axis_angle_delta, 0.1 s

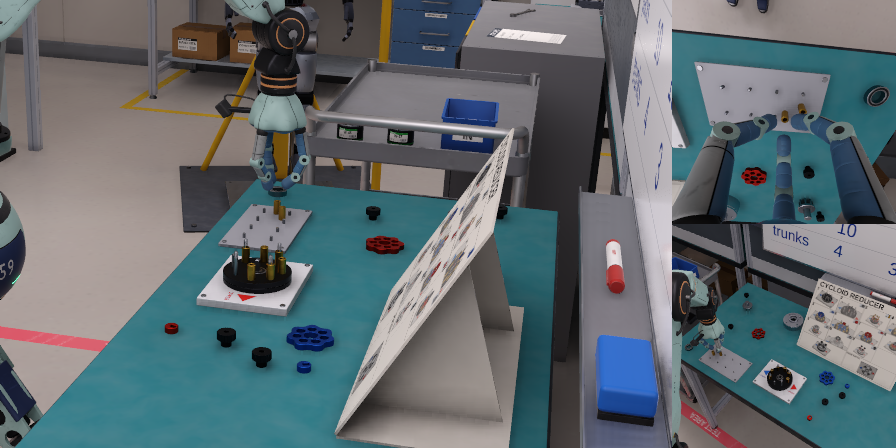R 382 312 77, 0 -1 -100, 34 94 -1, 20, tips 0 -18 147, 16 9 146, -16 9 147. Base. Camera 957 -1376 656, -25 90 -34, 96 28 5

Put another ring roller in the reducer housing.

position: -0.4 2.5 -1.3; rotation: 0.05 -0.02 1.00 9.3; gripper: 2.0; thumb: 0.0 0.0 0.0; index: 0.0 0.0 0.0; middle: 0.0 0.0 0.0
